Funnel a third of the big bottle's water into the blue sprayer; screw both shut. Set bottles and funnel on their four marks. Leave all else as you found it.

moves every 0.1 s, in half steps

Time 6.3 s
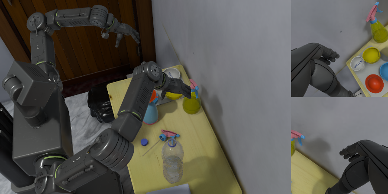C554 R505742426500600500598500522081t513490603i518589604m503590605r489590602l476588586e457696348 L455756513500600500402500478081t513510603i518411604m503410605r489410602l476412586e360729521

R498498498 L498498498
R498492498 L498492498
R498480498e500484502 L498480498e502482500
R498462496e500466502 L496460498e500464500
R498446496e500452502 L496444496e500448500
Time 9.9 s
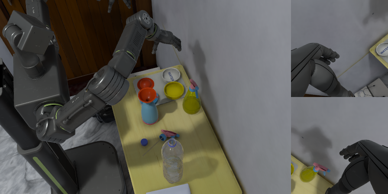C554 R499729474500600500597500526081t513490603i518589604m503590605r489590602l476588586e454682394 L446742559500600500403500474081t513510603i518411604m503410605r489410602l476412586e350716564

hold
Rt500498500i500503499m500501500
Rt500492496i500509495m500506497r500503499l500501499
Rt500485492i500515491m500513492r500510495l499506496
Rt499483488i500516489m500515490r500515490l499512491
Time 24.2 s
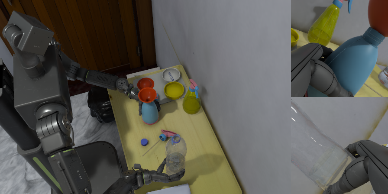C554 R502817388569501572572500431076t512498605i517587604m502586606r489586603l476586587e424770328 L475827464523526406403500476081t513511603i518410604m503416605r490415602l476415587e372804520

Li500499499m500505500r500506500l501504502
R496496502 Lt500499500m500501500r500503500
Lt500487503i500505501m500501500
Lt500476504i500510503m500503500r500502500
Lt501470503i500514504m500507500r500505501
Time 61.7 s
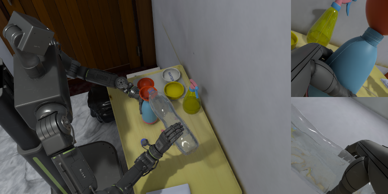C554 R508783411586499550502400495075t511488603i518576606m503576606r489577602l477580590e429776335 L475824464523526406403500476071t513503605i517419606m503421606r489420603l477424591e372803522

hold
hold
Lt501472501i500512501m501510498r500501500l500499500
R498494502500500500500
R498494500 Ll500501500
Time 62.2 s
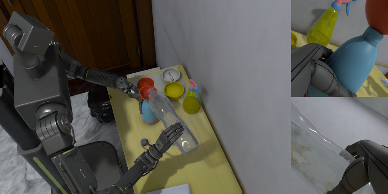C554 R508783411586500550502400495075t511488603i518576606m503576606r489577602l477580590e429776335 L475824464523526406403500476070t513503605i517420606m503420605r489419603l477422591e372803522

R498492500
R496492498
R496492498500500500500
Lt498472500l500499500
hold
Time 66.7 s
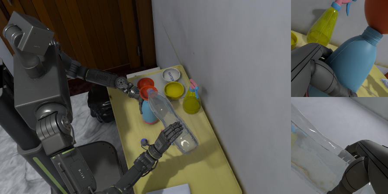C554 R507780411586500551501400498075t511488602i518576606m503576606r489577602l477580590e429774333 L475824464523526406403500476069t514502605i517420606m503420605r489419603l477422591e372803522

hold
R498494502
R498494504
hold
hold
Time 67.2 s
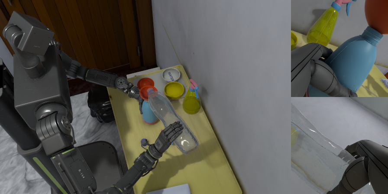C554 R507780411586500551501400498075t511488602i518576606m503576606r489577602l477580590e429775334 L475824464523526406403500476069t514502605i517420606m503420605r489419603l477422591e372803522

hold
hold
hold
hold
hold
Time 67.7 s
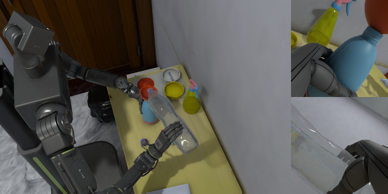C554 R507780411586500551501400498075t511488602i518576606m503576606r489577602l477580590e429775334 L475824464523526406403500476069t514502605i517420606m503420605r489419603l477422591e372803522

hold
hold
hold
hold
hold
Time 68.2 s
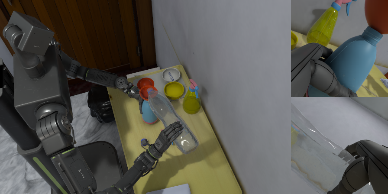C554 R507780411586500551501400498075t511488602i518576606m503576606r489577602l477580590e429775334 L475824464523526406403500476069t514502605i517420606m503420605r489419603l477422591e372803522

R498494502500500500500
R498492502
hold
hold
hold
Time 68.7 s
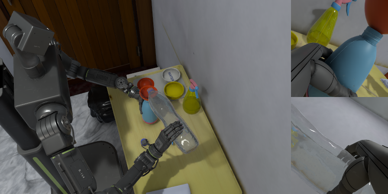C554 R507779411586500551501400498075t511488602i518576606m503576606r489577602l477580590e429774334 L475824464523526406403500476069t514502605i517420606m503420605r489419603l477422591e372803522

hold
hold
hold
hold
hold
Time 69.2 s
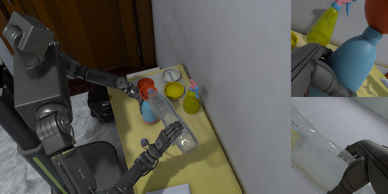C554 R507779411586500551501400499075t511488602i518576606m503576606r489577602l477580590e429774334 L475824464523526406403500476069t514502605i517420606m503420605r489419603l477422591e372803522

hold
hold
hold
hold
hold
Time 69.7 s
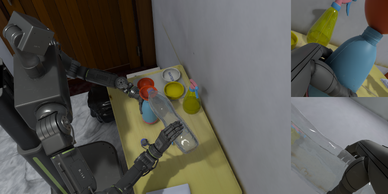C554 R507779411586500551501400498075t511488602i518576606m503576606r489577602l477580590e429774334 L475824464523526406403500476069t514502605i517420606m503420605r489419603l477422591e372803522

R498494502500500500500
hold
hold
R496494500
hold
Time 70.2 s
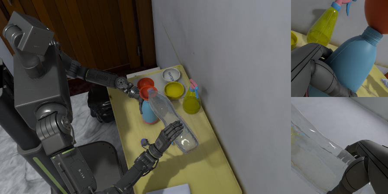C554 R507779411586500551500400499075t511488602i518576606m503576606r489577602l477580590e429774333 L475824464523526406403500476069t514502605i517420606m503420605r489419603l477422591e372803522

hold
hold
hold
hold
hold
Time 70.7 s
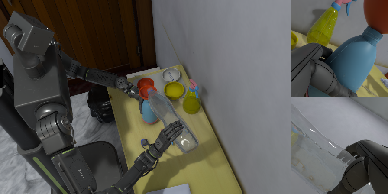C554 R507779411586500551500400499075t511488602i518576606m503576606r489577602l477580590e429774333 L475824464523526406403500476069t514502605i517420606m503420605r489419603l477422591e372803522

hold
hold
hold
hold
hold
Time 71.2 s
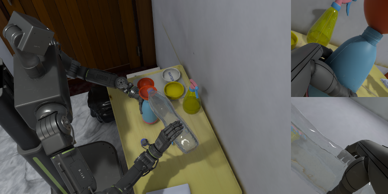C554 R507779411586500551500400499075t511488602i518576606m503576606r489577602l477580590e429774333 L475824464523526406403500476069t514502605i517420606m503420605r489419603l477422591e372803522

hold
R496496502
R496498502
R496502502504500502500
R498504502
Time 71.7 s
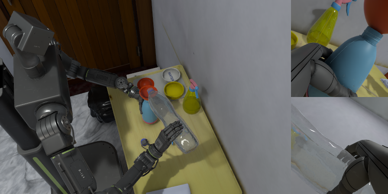C554 R507780411586500551501400499075t511488603i518576606m503576606r489577602l477580590e429774334 L475824464523526406403500476069t514502605i517420606m503420605r489419603l477422591e372803522

R498508504506500504500
R496510504508500504500
R496514504510500504500
R496516504510500506500
R496516504510502506500
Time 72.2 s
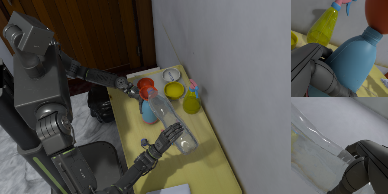C554 R507783412586500550503400494075t511489603i518576606m503576606r489577602l477580590e429777335 L475824464523526406403500476069t514502605i517420606m503420605r489419603l477422591e372803522

R496516502510500506500
R496514502510500504500
R496512502508500504500
R496508502506500504500
R496506502506500504500
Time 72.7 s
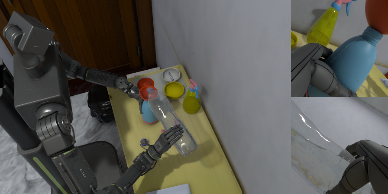C554 R507787412586500550507401488075t513489603i518577606m503576606r489577602l477580590e428780337 L475824464523526406403500476069t514502605i517420606m503420605r489419603l477422591e372803522

R498502502
R498500502
hold
hold
hold
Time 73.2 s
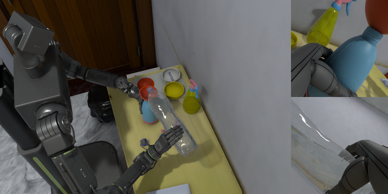C554 R507788412586500550508401486075t514489603i518577606m503576606r489577602l477580590e428781338 L475824464523526406403500476069t514502605i517420606m503420605r489419603l477422591e372803522

hold
hold
hold
hold
hold
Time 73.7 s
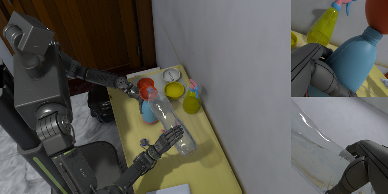C554 R507788412586500550508401486075t514489603i518577606m503576606r489577602l477580590e428781338 L475824464523526406403500476069t514502605i517420606m503420605r489419603l477422591e372803522

hold
hold
hold
hold
R496494500
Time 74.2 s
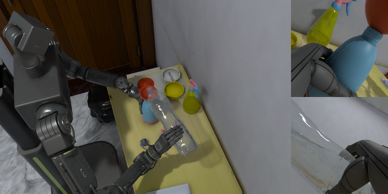C554 R507788412586500550508401486075t514489603i518577606m503576606r489577602l477580590e428781338 L475824464523526406403500476069t514502605i517420606m503420605r489419603l477422591e372803522

R496492500
R496492498498500498500
R498492498
R498490498496500498500
R498488498496500498500
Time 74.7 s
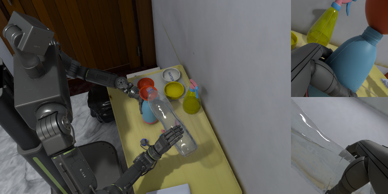C554 R507787412586500550507401488075t514489603i518577606m503576606r489577602l477580590e428780337 L475824464523526406403500476069t514502605i517420606m503420605r489419603l477422591e372803522

R496488498496500498500
R496488498496500498500
R496488498496500498500
R498488496496500498500
R498488496496500498500
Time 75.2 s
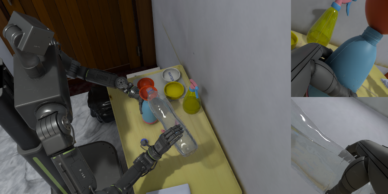C554 R507785411586500550505401491075t514489603i518577606m503576606r489577602l477580590e428778336 L475824464523526406403500476069t514502605i517420606m503420605r489419603l477422591e372803522

R498486496496500498500
R496486498496500498500
R496488498496500498500
R496488498
R496488498498500498500
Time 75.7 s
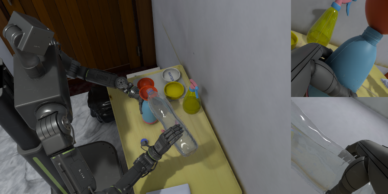C554 R507783410586500550503400494075t513489603i518577606m503576606r489577602l477580590e428776335 L475824464523526406403500476069t514502605i517420606m503420605r489419603l477422591e372803522

R498488500498500498500
R498488500498500498500e508490498
R498488500498500498500
R496490500498500498500
R496490500
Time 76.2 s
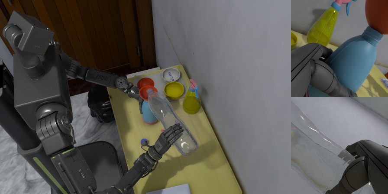C554 R507782410586500550502400497075t513489603i518577606m503576606r489577602l477580590e429775334 L475824464523526406403500476069t514502605i517420606m503420605r489419603l477422591e372803522

R496490500498500498500
R498490500
R498490502
R498490502500500500500
hold
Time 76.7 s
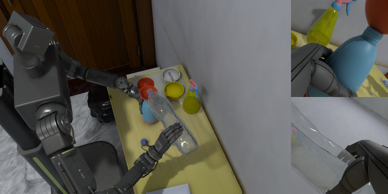C554 R507781410586500550501400498075t512489603i518577606m503576606r489577602l477580590e429774333 L475824464523526406403500476069t514502605i517420606m503420605r489419603l477422591e372803522

R496492502500500500500
R496492502500500500500
hold
hold
hold
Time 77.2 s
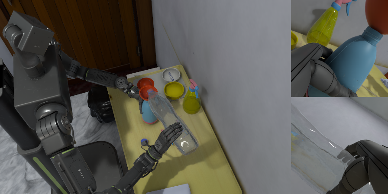C554 R507780410587500550500400499075t512489603i518576606m503576606r489577602l477580590e429773333 L475824464523526406403500476069t514502605i517420606m503420605r489419603l477422591e372803522

hold
hold
hold
hold
hold
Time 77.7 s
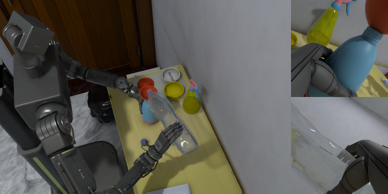C554 R507780410586500550500400499075t512489603i518576606m503576606r489577602l477580590e429773333 L475824464523526406403500476069t514502605i517420606m503420605r489419603l477422591e372803522

hold
hold
hold
hold
hold
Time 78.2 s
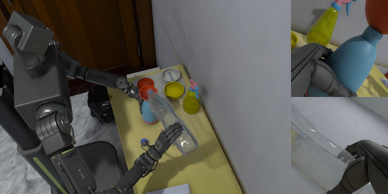C554 R507780410586500550500400499075t512489603i518576606m503576606r489577602l477580590e429773333 L475824464523526406403500476069t514502605i517420606m503420605r489419603l477422591e372803522

hold
hold
R496496500500500500500
hold
R496496498
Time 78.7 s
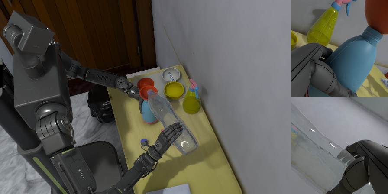C554 R507780410586500550500400500075t512489603i518576606m503576606r489577602l477580590e429773333 L475824464523526406403500476069t514502605i517420606m503420605r489419603l477422591e372803522

hold
hold
hold
hold
hold
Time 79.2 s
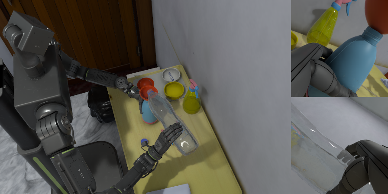C554 R507780409586500550500400500075t512489603i518576606m503576606r489577602l477580590e429773333 L475824464523526406403500476069t514502605i517420606m503420605r489419603l477422591e372803522

hold
hold
hold
hold
R496494502
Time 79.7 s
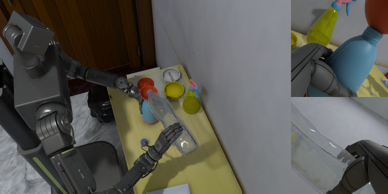C554 R507780409586500550500400500075t512489603i518576606m503576606r489577602l477580590e429773333 L475824464523526406403500476069t514502605i517420606m503420605r489419603l477422591e372803522

hold
R498492502500500500500
hold
hold
R498494502
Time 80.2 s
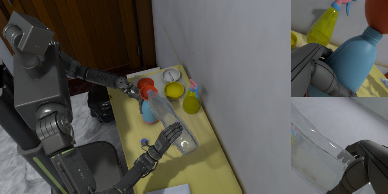C554 R507780410586500550500400500075t512489603i518576606m503576606r489577602l477580590e429773333 L475824464523526406403500476069t514502605i517420606m503420605r489419603l477422591e372803522

hold
hold
hold
hold
hold
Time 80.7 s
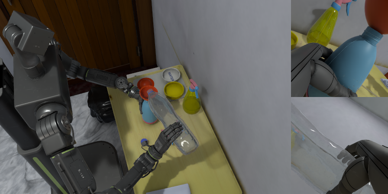C554 R507780410586500550500400500075t512489603i518576606m503576606r489577602l477580590e429773333 L475824464523526406403500476069t514502605i517420606m503420605r489419603l477422591e372803522

hold
hold
hold
hold
hold
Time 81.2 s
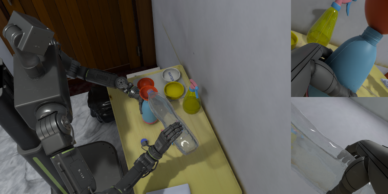C554 R507780410586500550500400500075t512489603i518576606m503576606r489577602l477580590e429773333 L475824464523526406403500476070t514502605i517420606m503420605r489419603l477422591e372803522

hold
R496494500
hold
R496494500500500500500
R496496502
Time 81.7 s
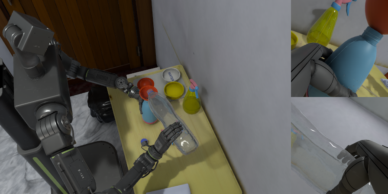C554 R507779410586500550500400501075t512489603i518576606m503576606r489577602l477580590e429773332 L475824464523526406403500476069t514502605i517420606m503420605r489419603l477422591e372803522

hold
hold
hold
hold
hold
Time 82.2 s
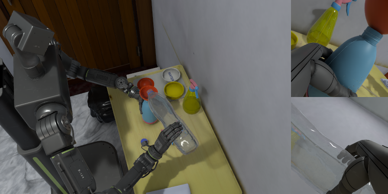C554 R507779410586500550499400501075t512489603i518576606m503576606r489577602l477580590e429773332 L475824464523526406403500476069t514502605i517420606m503420605r489419603l476422591e372803522

hold
hold
hold
R498494500
hold
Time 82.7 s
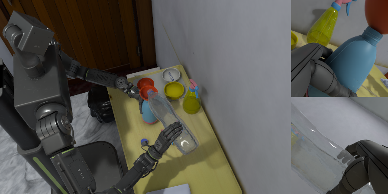C554 R507779410586500550499400501075t512489603i518576606m503576606r489577602l477580590e429773332 L475824464523526406403500476069t514502605i517420606m503420605r489419603l477422591e372803522

R498492500
hold
hold
hold
R496496502
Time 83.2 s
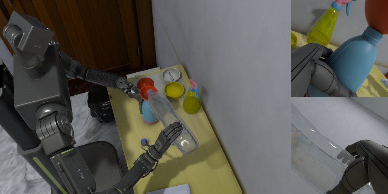C554 R507779410586500550499400501075t512489603i518576606m503576606r489577602l477580590e429772332 L475824464523526406403500476069t514502605i517420606m503420605r489419603l476422591e372803522

hold
hold
hold
hold
hold
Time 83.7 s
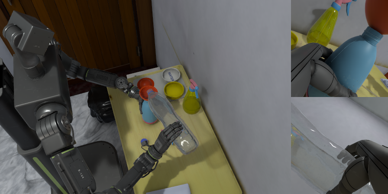C554 R507779410586500550499400501075t512489603i518576606m503576606r489577602l477580590e429772332 L475824464523526406403500476069t514502605i517420606m503420605r489419603l476422591e372803522

R498496500500500500500
R498494502
hold
R496494502
R496494500502500500500
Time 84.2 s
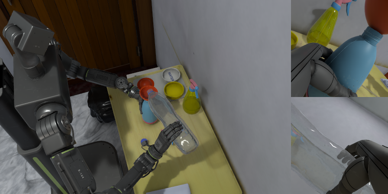C554 R507779410586500550499400502075t512489603i518576606m503576606r489577602l477580590e429772332 L475824464523526406403500476069t514502605i517420606m503420605r489419603l476422591e372803522

hold
hold
hold
hold
hold
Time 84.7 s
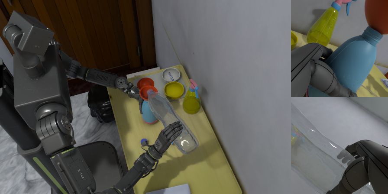C554 R507779410586500550499400502075t512489603i518576606m503576606r489577602l477580590e429772332 L475824464523526406403500476069t514502605i517420606m503420605r489419603l476422591e372803522

hold
hold
hold
hold
hold
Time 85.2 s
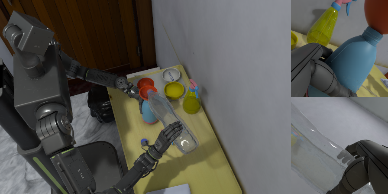C554 R507778410586500550499400502075t512489603i518576606m503576606r489577602l477580590e429772332 L475824464523526406403500476069t514502605i517420606m503420605r489419603l476422591e372803522

hold
hold
R496496502500500500500
hold
hold
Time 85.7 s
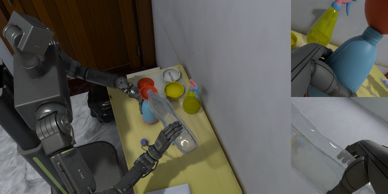C554 R507779410586500550498400503075t512489603i518576606m503576606r489577602l477580590e429772332 L475824464523526406403500476070t513502605i517420606m503420605r489419603l476422591e372803522

hold
hold
hold
hold
hold
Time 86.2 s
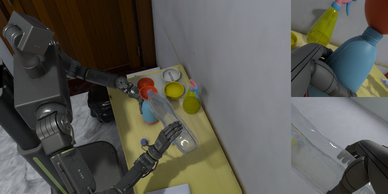C554 R507779410586500550498400503075t512489603i518576606m503576606r489577602l477580590e429772332 L475824464523526406403500476069t513502605i517420606m503420605r489419603l476422591e372803522

hold
hold
R498494500
hold
hold
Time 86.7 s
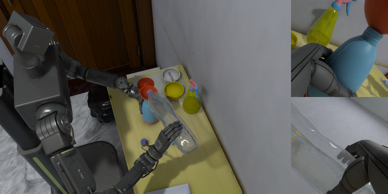C554 R507778410586500550498400503075t512489603i518576606m503576606r489577602l477580590e429772332 L475824464523526406403500476069t513502605i517420606m503420605r489419603l476422591e372803522

R496494502
hold
hold
hold
hold
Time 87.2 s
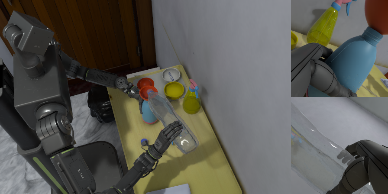C554 R507778410586500550498400503075t512489603i518576606m503576606r489577602l477580590e429772332 L475824464523526406403500476069t513502605i517420606m503420605r489419603l476422591e372803522

hold
hold
hold
R496498500
R496500500
